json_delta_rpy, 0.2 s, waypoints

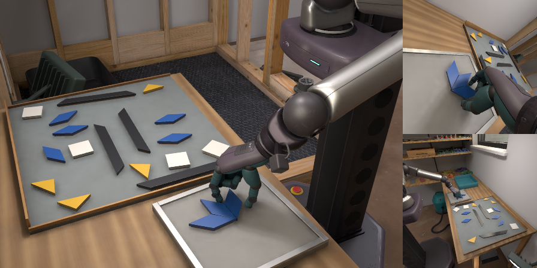R 461 274 34, 1 1 -100, 77 -64 0, 27, tips 15 18 124, 15 76 125, 7 44 73, -10 41 63, -21 39 58. Base. Camera 794 858 650, -34 -75 -57, -91 41 0

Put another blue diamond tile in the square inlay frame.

{"arm": {"position": {"x": 1.8, "y": -4.0, "z": 19.7}, "thumb": {"thumb_x": 0.2, "thumb_y": 0.4, "thumb_z": 0.0}, "index": {"index_x": 0.0, "index_y": 0.3, "index_z": 0.0}, "middle": {"middle_x": 0.0, "middle_y": -0.3, "middle_z": 1.2}, "ring": {"ring_x": 0.0, "ring_y": -1.0, "ring_z": 2.3}, "little": {"little_x": 0.4, "little_y": -0.2, "little_z": 1.5}}, "base": {"forward": -0.1, "left": 0.6, "turn_left": 0.0}}
